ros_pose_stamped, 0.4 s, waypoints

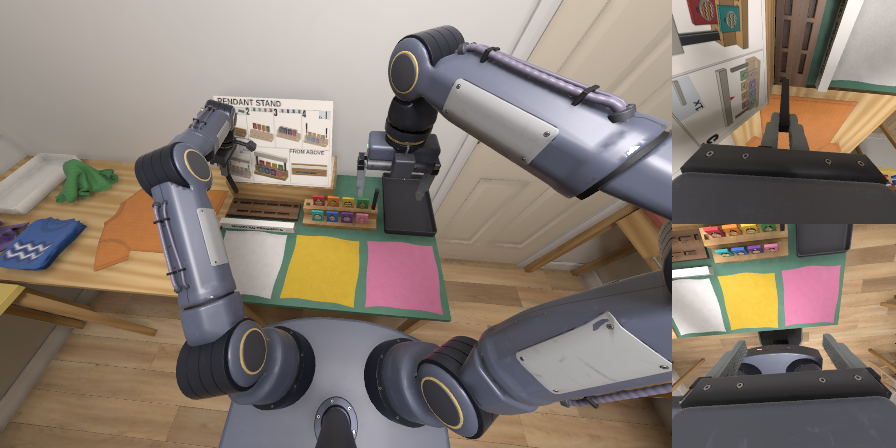R 370 -74 421, 0 0 -100, 0 -100 0, 110. L 630 461 204, 1 33 -94, -100 0 -1, 13. Base. Head 5 55. Camera 45 8 759, 57 5 -82, 9 -100 0
right_pose: {position: {x: 0.3697, y: -0.0738, z: 0.4214}, orientation: {x: 1.000, y: 0.000, z: -0.001, w: 0.001}}
right_gripper: {position: 0.1100}
left_pose: {position: {x: 0.6296, y: 0.4611, z: 0.2044}, orientation: {x: -0.697, y: 0.696, z: 0.117, w: 0.122}}
left_gripper: {position: 0.0128}
base: {forward: 0.0000, left: 0.0000, turn_left: 0.000}
head: {pan: 0.089, tilt: 0.959}

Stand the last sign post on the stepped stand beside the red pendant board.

right_pose: {position: {x: 0.3702, y: -0.0743, z: 0.4212}, orientation: {x: 1.000, y: 0.000, z: -0.001, w: 0.000}}
left_pose: {position: {x: 0.6232, y: 0.2983, z: 0.2071}, orientation: {x: -0.698, y: 0.696, z: 0.118, w: 0.122}}
left_gripper: {position: 0.0000}
base: {forward: -0.0001, left: 0.0000, turn_left: 0.000}
head: {pan: 0.089, tilt: 0.958}
